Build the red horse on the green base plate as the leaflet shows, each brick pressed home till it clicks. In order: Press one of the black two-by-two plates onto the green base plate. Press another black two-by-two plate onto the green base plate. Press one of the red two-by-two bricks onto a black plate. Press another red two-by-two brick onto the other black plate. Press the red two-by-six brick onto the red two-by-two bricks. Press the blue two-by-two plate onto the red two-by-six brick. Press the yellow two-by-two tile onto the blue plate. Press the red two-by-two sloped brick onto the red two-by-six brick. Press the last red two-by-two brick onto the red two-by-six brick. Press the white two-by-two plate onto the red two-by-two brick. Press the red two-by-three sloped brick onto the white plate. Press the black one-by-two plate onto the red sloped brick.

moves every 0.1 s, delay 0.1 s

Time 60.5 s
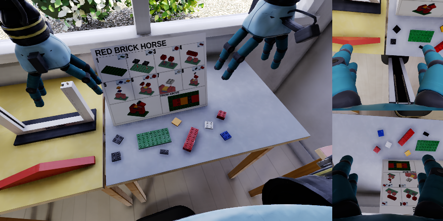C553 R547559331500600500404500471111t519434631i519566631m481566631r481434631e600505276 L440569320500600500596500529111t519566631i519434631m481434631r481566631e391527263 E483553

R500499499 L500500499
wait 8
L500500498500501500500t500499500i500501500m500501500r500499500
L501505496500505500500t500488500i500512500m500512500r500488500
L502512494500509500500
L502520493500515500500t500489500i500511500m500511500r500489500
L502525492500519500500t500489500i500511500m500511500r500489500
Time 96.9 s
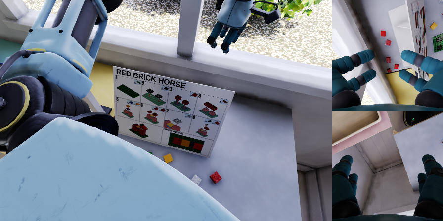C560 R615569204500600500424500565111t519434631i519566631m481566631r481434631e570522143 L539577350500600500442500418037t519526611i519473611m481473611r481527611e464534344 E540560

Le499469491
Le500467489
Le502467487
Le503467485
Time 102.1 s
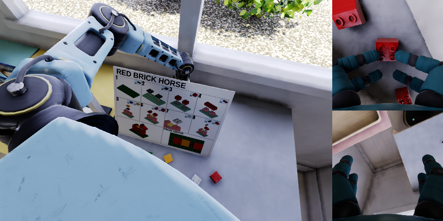C560 R615569204500600500424500565111t519434631i519566631m481566631r481434631e570522143 L515665367500600500422500438019t519517609i519481610m481484608r481516608e460561345 E540560

Lm500511491r500489491
Lt500487491i500520485m500506497r500494497
L499499499m500504499r500496499
L499498499
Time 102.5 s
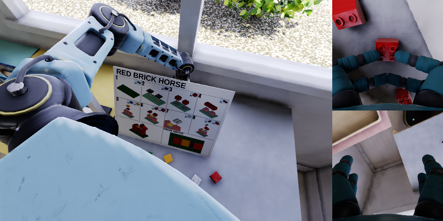C560 R615569204500600500424500565111t519434631i519566631m481566631r481434631e570522143 L515665367500600500422500438019t519517609i519481610m481494602r481506602e460561345 E540560

L499493499
L499486499
L499475497
L499462494
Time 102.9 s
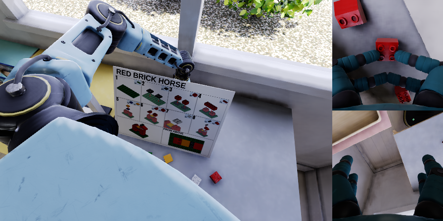C560 R615569204500600500424500565111t519434631i519566631m481566631r481434631e570522143 L515662366500600500421500438019t519517609i519481610m481494603r481506603e459560345 E540560

L499450493e484471503
L500442493
L501438496t500488493i500519486m500504498
L503436500
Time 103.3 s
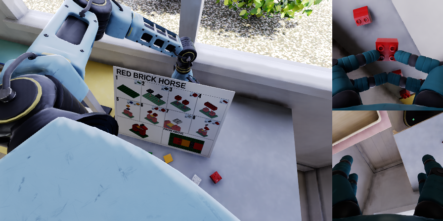C560 R615569204500600500424500565111t519434631i519566631m481566631r481434631e570522143 L515644364500600501421501438019t519517609i519481610m481494603r481506603e453551346 E540560

L503436503r500497498
L504435505m500503498
L503437503t500489493i500518487
L502438500m500502498r500498498e494478496
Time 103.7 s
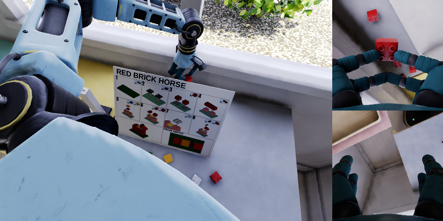C560 R615569204500600500424500565111t519434631i519566631m481566631r481434631e570522143 L517622366500600501421501438019t519517610i519481610m481494603r481506603e447542345 E540560

L500443497t500490493e495480496
L499451495i500517488m500502499r500498499e495482496
L499464496
L499480497
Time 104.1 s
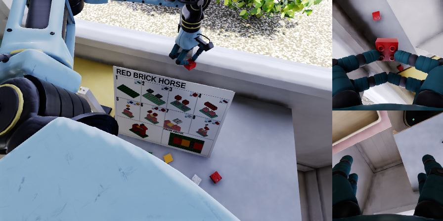C560 R615569204500600500424500565111t519434631i519566631m481566631r481434631e570522143 L517603365500600501422501438019t519517609i519481610m481494603r481506603e444535344 E540560

R499500500
hold
hold
hold
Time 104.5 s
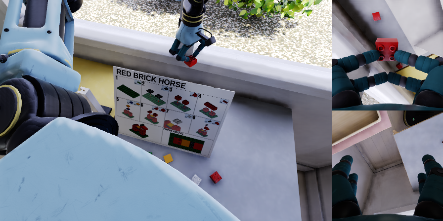C560 R615569204500600500424500565111t519434631i519566631m481566631r481434631e570522143 L517600364500600500422500438019t519517609i519481610m481494604r481506604e444534343 E540560

R499497499 L499497499
R499490499e501492501 L499491499e501491500
R499482499e501483501 L499482500e501482500
R499474499e501476501 L499474500e500475500
R499471499e501474501 L499471499e500474500
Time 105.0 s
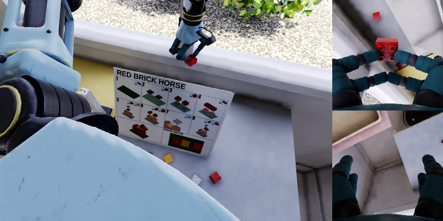C560 R615569204500600500424500565111t519434631i519566631m481566631r481434631e570521143 L517599364500600500422500438019t519517609i519481610m481494604r481506604e444533343 E540560

R499472499e502475501 L499472499e500475500
R499477500e501475500 L499477499e501476500
Re501482500 Le501483501
hold
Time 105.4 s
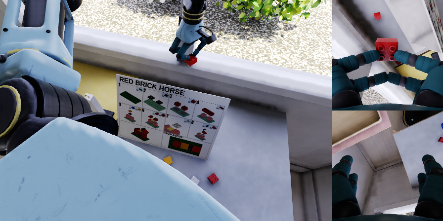C560 R616568204500600500424500565111t519434631i519566631m481566631r481434631e571521143 L517598364500600500422500438019t519517609i519481610m481494604r481506604e444533343 E540560

hold
hold
hold
hold
B492498500
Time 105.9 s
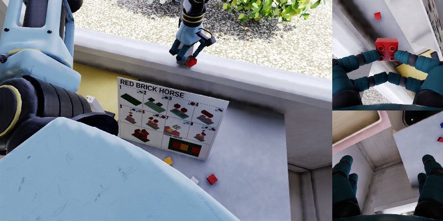C560 R616569204500600500424500565111t519434631i519566631m481566631r481434631e570522143 L517600364500600500422500438019t519517609i519481610m481494604r481506604e444534343 E540560

B478495500
B463491500
R495498491 B454489500
B452489500
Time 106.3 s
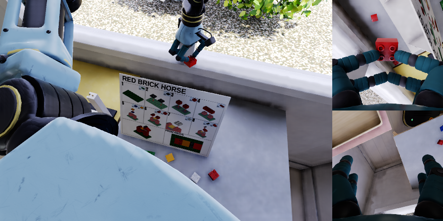C560 R615569203500600499424500565111t519434631i519566631m481566631r481434631e568521139 L516601363499600499421499438019t519517609i519481610m481494604r481506604e442533340 E540560

B458490500
B470493500
B486497500
hold
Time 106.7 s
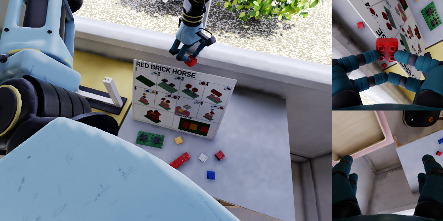C559 R616569205500600501424500565111t519434631i519566631m481566631r481434631e572522146 L518599365500600501422501438019t519517609i519481610m481494604r481506604e446534347 E540560

hold
Lt500491494i500517487
hold
hold
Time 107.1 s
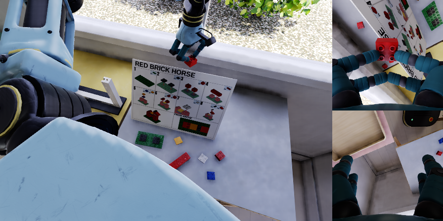C560 R616569204500600499424500565111t519434631i519566631m481566631r481434631e570521141 L517601364499600500422499438019t519517609i519481610m481494604r481506604e444533342 E540560

hold
hold
hold
hold
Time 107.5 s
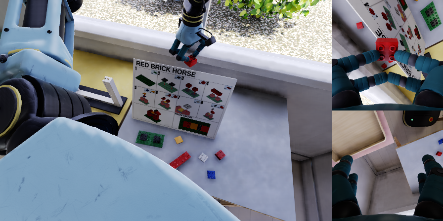C560 R616569204500600500424500565111t519434631i519566631m481566631r481434631e571522143 L517600365500600500422500438019t519517610i519481610m481494604r481506604e445534344 E540560

R498499499
hold
hold
L489507489
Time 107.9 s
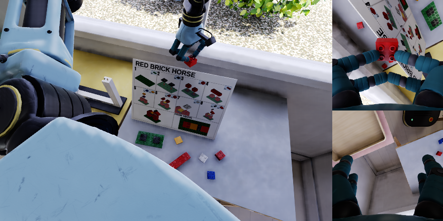C560 R615569204500600500424500565111t519434631i519566631m481566631r481434631e570522142 L517600364500600500422500438019t519517610i519481610m481494604r481506604e444533343 E540560

L479517479
L468526469
L461532463
L457537459
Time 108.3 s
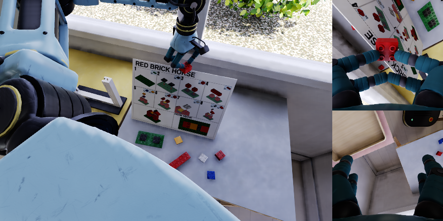C560 R615569204500600500424500565111t519434631i519566631m481566631r481434631e570522142 L511605358500600500421500438019t519517610i519481610m481494604r481506604e437536342 E540560

L456540459
L457543460
R500500500 L458546462499499500500
L459548464499496500500
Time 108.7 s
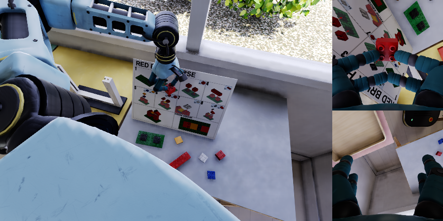C560 R616569204500600500424500565111t519434631i519566631m481566631r481434631e571522143 L497619345500600501422501438019t519517610i519481610m481494604r481506604e423544338 E540560

L460550466499491500500
L461551468500482500500
L462553469500474500500
L464553470500469500500
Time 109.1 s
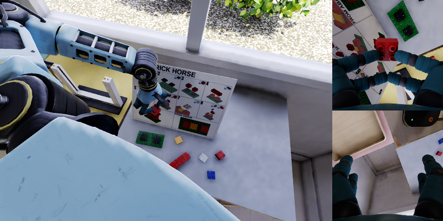C560 R616569204500600500424500565111t519434631i519566631m481566631r481434631e571522143 L483637333500600500428500430019t519517610i519481610m481494604r481506604e412551330 E540560

L467553472500468500500e495510493
L472549475500471500500e501511498
L478544479500474500500e504512501
L486537486500479500500
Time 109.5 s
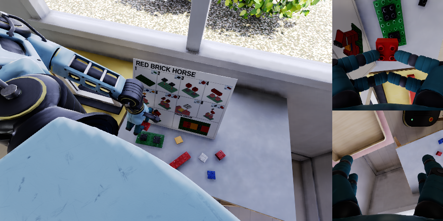C560 R616569204500600500424500565111t519434631i519566631m481566631r481434631e571522143 L471655324500600500459500409019t519517610i519481610m481494604r481506604e410554328 E540560

L492530491500484499500
L496519496500491499500
hold
L499502499500499500500
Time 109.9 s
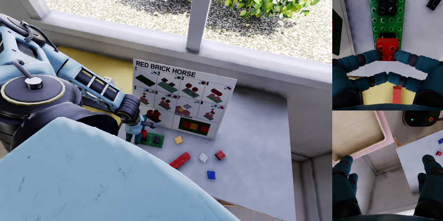C560 R616569204500600500424500565111t519434631i519566631m481566631r481434631e571522143 L467667320500600500479500402019t519517610i519481610m481494604r481506604e413559330 E540560

hold
hold
L499506500
L499512501501499500500
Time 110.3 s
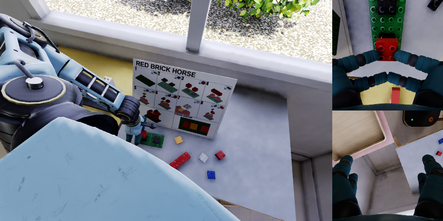C560 R616569204500600500424500565111t519434631i519566631m481566631r481434631e571522143 L467668320500600500480500402019t519517610i519481610m481494604r481506604e413559330 E540560

L499515500
L499514500
L500510500
L499507500
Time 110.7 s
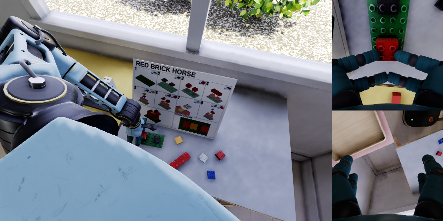C560 R616569204500600500424500565111t519434631i519566631m481566631r481434631e571522143 L467673320500600501481501402019t519517610i519481610m481494604r481506604e416562332 E540560

L500504499
L499503499i500518486m500502498
L499503500
L499503500
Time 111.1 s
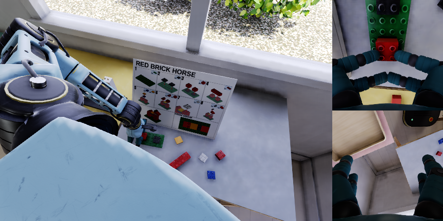C560 R616569204500600500424500565111t519434631i519566631m481566631r481434631e571522143 L467674320500600501481501402019t519517610i519481610m481494604r481506604e417563332 E540560

L500504500
L500505500t500489494i500518486m500503498r500497498
L500507500t500488493i500518486m500504497r500496497
L499508500t500487492i500519485m500505496r500495496
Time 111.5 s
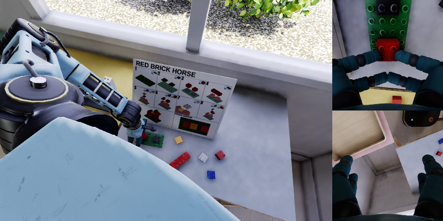C560 R616569204500600500424500565111t519434631i519566631m481566631r481434631e571522143 L467675320500600501481501402019t519518610i519482609m481494604r481506604e418563333 E540560

L499509500
L499509500i500519486
Lt500487491i500519487
L499508500
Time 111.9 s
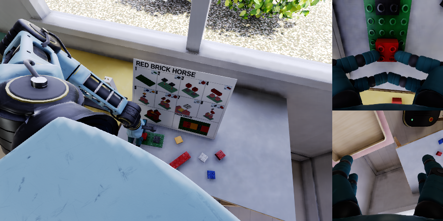C560 R616569204500600500424500565111t519434631i519566631m481566631r481434631e571522144 L467676320501600501481501402019t519517608i519481609m481494603r481506603e418564333 E540560

Li500520487m500505496r500495496
hold
hold
L500502500t500493496i500511494m500502498r500497498
L500498500t500499500i500499500m500499500r500500501
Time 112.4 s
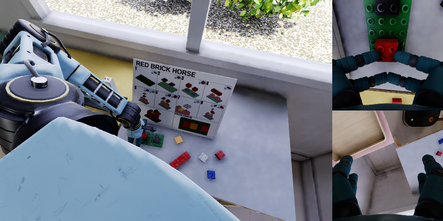C560 R616569204500600500424500565111t519434631i519566631m481566631r481434631e571522144 L467676320502600501481502402020t519517608i519481608m481494603r481506603e418564333 E540560

L500496500t500502500i500498500m500498500r500502500
L501494500t500505500i500496500m500496500r500504500
L506489498500502500500t500509502i500492503m500486503r500515503
L514485496500504500500t500508503m500484506r500517506
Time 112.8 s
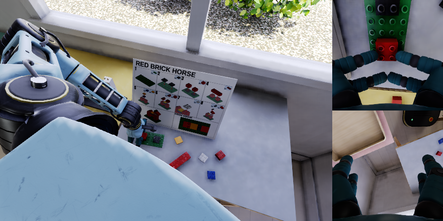C560 R616569204500600500424500565111t519434631i519566631m481566631r481434631e571522143 L467675319500600501481501402025t519520608i519478609m481491604r481508604e418563332 E540560

L531486493500508500500i500496502m500485506r500515506e514508507
L549491490500512500500r500509504
L563496487500516500500m500495502r500505502
L569497486500517501500t500501500
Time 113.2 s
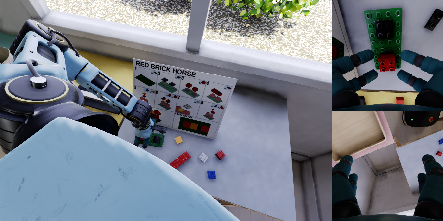C560 R616569204500600500424500565111t519434631i519566631m481566631r481434631e571522143 L480670317500600501470501404036t519526611i519473611m481475610r481524610e422565335 E540560

L572497486500518500500m500498501r500502501
L573496485500519500500
L573496484499519500500
L572496484499519500500
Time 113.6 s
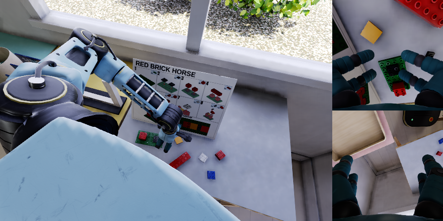C560 R616569204500600500424500565111t519434631i519566631m481566631r481434631e571522143 L505670312499600501450501414037t519527611i519473611m481474611r481526611e444573340 E540560

L572496485500519499500
L572496485500519499500
L570496485500518499500
L567496486499517499500
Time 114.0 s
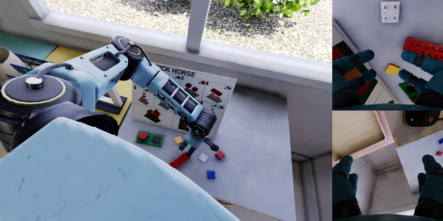C560 R616569204500600500424500565111t519434631i519566631m481566631r481434631e570522143 L530669307499600500431499428037t519527611i519473611m481473611r481527611e468578339 E540560

L560496487499515499500
L551498490500513499500
L536504493500510499500
L522509496500507498500
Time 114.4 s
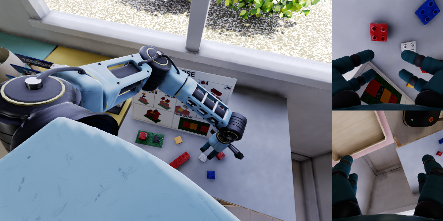C560 R615569204500600500424500565111t519434631i519566631m481566631r481434631e570522143 L551668302498600499419498441037t519527611i519473611m481473611r481527611e487579331 E540560

L509509499
L502505500
hold
L499500500
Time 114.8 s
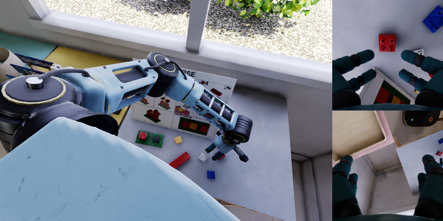C560 R615569204500600500424500565111t519434631i519566631m481566631r481434631e570522143 L555670301500600499417499445037t519527611i519473611m481473611r481527611e492581326 E540560

hold
L499501500
L499507500501500500500
L498513500
L498516500
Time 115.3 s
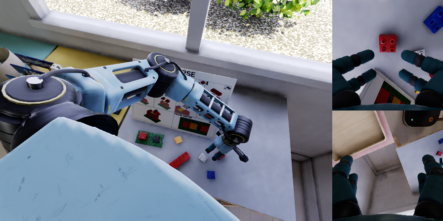C560 R615569204500600500424500565111t519434631i519566631m481566631r481434631e570522143 L556671302500600500417500445037t519527611i519473611m481473611r481527611e492581326 E540560

L498516500
L499514500
L499512500
hold
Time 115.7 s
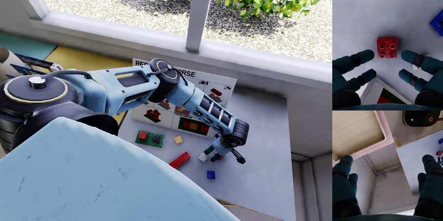C560 R615569204500600500424500565111t519434631i519566631m481566631r481434631e570522143 L555677301500600500417500445037t519527611i519473611m481473611r481527611e493584323 E540560

hold
hold
hold
Lt500490498i500510498m500510498r500490498
hold
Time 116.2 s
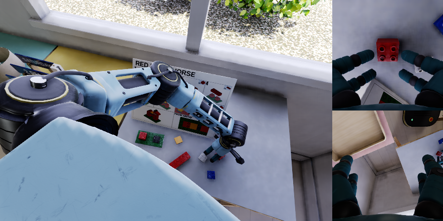C560 R615569204500600500424500565111t519434631i519566631m481566631r481434631e570522143 L555679302500600500417500445037t519527611i519473611m481474611r481527611e493585322 E540560

Lt500491498
Lt500494499i500506499m500506499r500494499
Lt500499500i500501500
Lt500495497i500507496m500506496r500494496
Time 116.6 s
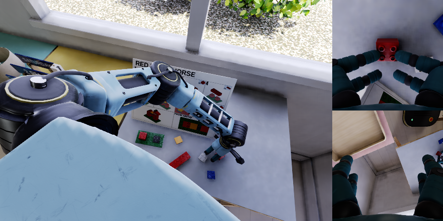C560 R615569204500600500424500565111t519434631i519566631m481566631r481434631e570522143 L555679302500600500417500445020t519517610i519481610m481484609r481516609e493585323 E540560

Lt500491493i500514490m500511492r500489491
Lt500488490i500518485m500514488r500486487
Li500518486m500510492r500489492
Lt500487491i500520485m500506497r500494497
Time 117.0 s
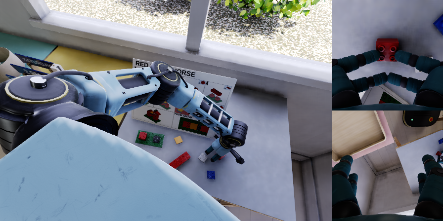C560 R615569204500600500424500565111t519434631i519566631m481566631r481434631e570522143 L556679302500600500417500445019t519517609i519481610m481494601r481506601e493585323 E540560

Lr500496499
L499499499
L498494499
L498487500500499500500
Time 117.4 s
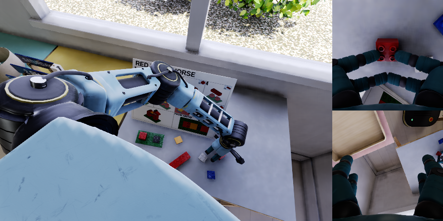C560 R615569204500600500424500565111t519434631i519566631m481566631r481434631e570522143 L555678302500600500417500445019t519517609i519481610m481494603r481506602e493585323 E540560

L492480502500497500500
L482476504500492500500
L466478506500488501500
L450484510500484501500
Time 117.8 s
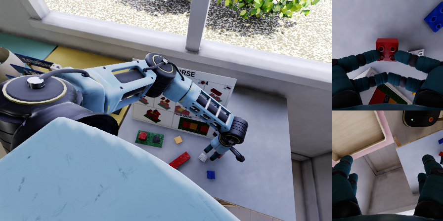C560 R615569204500600500424500565111t519434631i519566631m481566631r481434631e570522143 L552672302500600500420500440019t519517609i519481610m481494603r481506603e490582327 E540560

L438490512500481501500
L433493514500480500500
L431494514500479500500
L431494513499479501500
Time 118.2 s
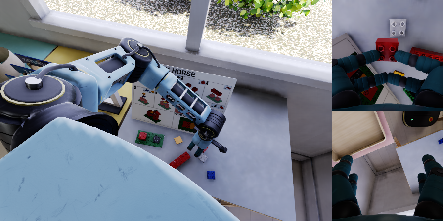C560 R615569204500600500424500565111t519434631i519566631m481566631r481434631e570522143 L531668307500600501435501424019t519517609i519481610m481494603r481506603e474578337 E540560

L430494513499479501500
L430494513500480501500
L431494513500480501500
L434494512500481501500
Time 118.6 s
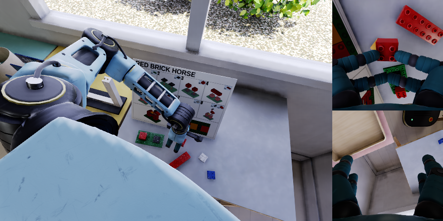C560 R616569204500600500424500565111t519434631i519566631m481566631r481434631e570522143 L508666312500600501456501410019t519517609i519481610m481494603r481506603e451574341 E540560

L440495511500482501500
L447496510500485501500
L460501508500488501500t500488493i500520484
L473508505500492501500
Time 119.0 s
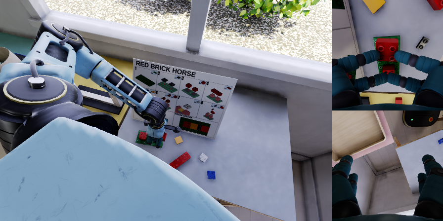C560 R616569204500600500424500565111t519434631i519566631m481566631r481434631e571522143 L488664316500600500475500403019t519517609i519481610m481494603r481506603e430567338 E540560

L485511502500495500500
hold
hold
L499501500500500501500
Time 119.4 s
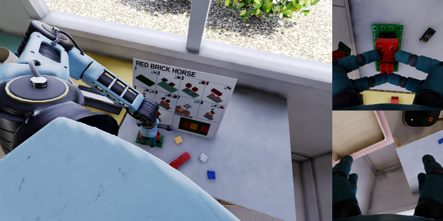C560 R616569204500600500424500565111t519434631i519566631m481566631r481434631e571522143 L482667317500600500481500402019t519517609i519481610m481494603r481506603e424566336 E540560

Lt500489493i500519485m500503498r500496498
hold
hold
L500507500501500499500r500497498
L500513500502500499500
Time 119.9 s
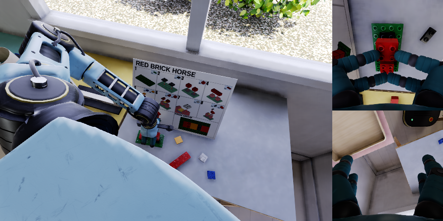C560 R616569204500600500424500565111t519434631i519566631m481566631r481434631e571522143 L482667317499600500481500402019t519517609i519481610m481494603r481506603e425566336 E540560

L500516499
L500515499501501499500e509506502
L499511499
L499507500
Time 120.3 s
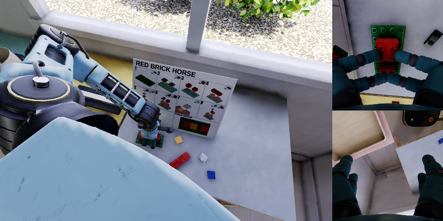C560 R616569204500600500424500565111t519434631i519566631m481566631r481434631e571522143 L483672317500600502481502402019t519517609i519481610m481494603r481506603e427569336 E540560

L499504500
L499503500
L499503500
L499503499
